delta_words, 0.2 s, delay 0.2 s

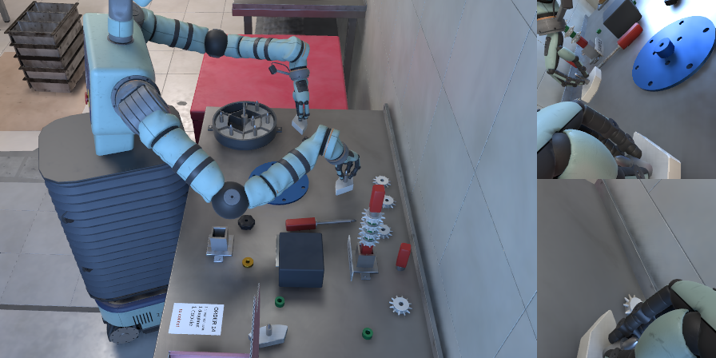R 221 1016 1069, 0 100 0, 85 0 53, 7, tips 12 29 104, 17 46 106, 3 50 105. L 103 1002 1337, 1 100 0, -30 0 95, 7, tips 13 -31 105, 18 -52 105, 3 -49 106. Base. Camera 1089, 0 69 72, 100 0 0

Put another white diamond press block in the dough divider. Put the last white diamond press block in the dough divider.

R left 43 up 21 away 48 ccw 18 close 7t502512497i500492497m501496498 L left 47 up 49 away 48 ccw 10 close 7t500489496i499507498m501505497 B500500500
